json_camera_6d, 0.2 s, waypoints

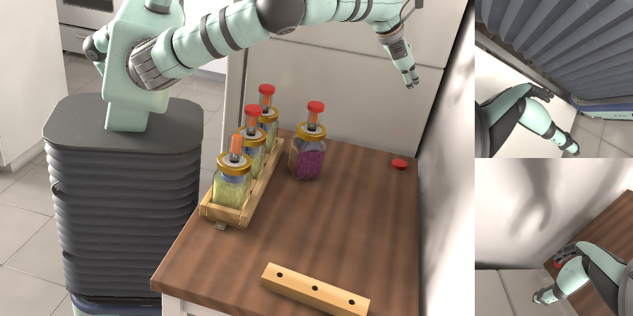R 423 -222 1157, 48 13 87, 16 96 -24, 66, tips 13 0 105, 17 78 106, 4 79 105. L -284 7 1788, -8 83 55, -68 -44 58, 81, tips 13 10 103, 18 -89 104, 3 -89 105. Base. Camera 1521, 8 -83 -55
{"right": {"position": [0.423, -0.222, 1.157], "rotation": [0.862, -0.251, -0.440, 0.159, 0.959, -0.235], "gripper": 0.066, "thumb": [0.013, 0.000, 0.105], "index": [0.017, 0.078, 0.106], "middle": [0.004, 0.079, 0.105]}, "left": {"position": [-0.284, 0.007, 1.788], "rotation": [-0.727, 0.328, -0.603, -0.682, -0.444, 0.581], "gripper": 0.081, "thumb": [0.013, 0.010, 0.103], "index": [0.018, -0.089, 0.104], "middle": [0.003, -0.089, 0.105]}, "base": [0.000, 0.000, 0.000]}

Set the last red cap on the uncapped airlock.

{"right": {"position": [0.428, -0.218, 1.146], "rotation": [0.712, 0.107, -0.694, -0.138, 0.990, 0.011], "gripper": 0.065, "thumb": [0.013, 0.000, 0.105], "index": [0.017, 0.078, 0.105], "middle": [0.004, 0.078, 0.105]}, "left": {"position": [-0.284, 0.007, 1.787], "rotation": [-0.727, 0.328, -0.603, -0.682, -0.445, 0.581], "gripper": 0.081, "thumb": [0.013, 0.010, 0.103], "index": [0.018, -0.089, 0.104], "middle": [0.003, -0.089, 0.105]}, "base": [0.000, 0.000, 0.000]}
